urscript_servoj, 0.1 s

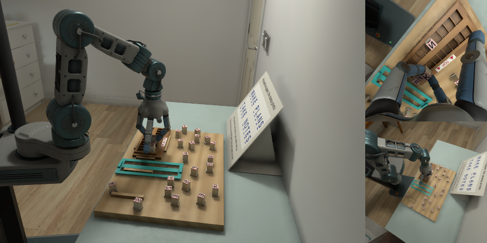R joints 34 -60 2 126 0 52 40, 462 35 83, 0 0 -100, 97 -24 0, 17, tips 0 -18 157, 120 0 142, 0 18 157, -121 0 141. Torso joints 541. Base. Camera 427 -978 635, 13 89 -43, 99 -12 3
servoj([0.5968, -1.0512, 0.0399, 2.1984, 0.0044, 0.9035, 0.6943])
rq_move(228)
set_thumb([0.000, -0.018, 0.157])
set_index([0.120, 0.000, 0.142])
set_middle([0.000, 0.018, 0.157])
set_ring([-0.121, 0.000, 0.141])
set_torso([0.541])
set_base([0.000, 0.000, 0.0000])

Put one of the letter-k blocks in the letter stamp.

servoj([0.5980, -1.0515, 0.0578, 2.2181, 0.0042, 0.8646, 0.6936])
rq_move(233)
set_thumb([0.000, -0.016, 0.156])
set_index([0.120, 0.000, 0.141])
set_middle([0.000, 0.015, 0.156])
set_base([0.000, 0.000, -0.0001])
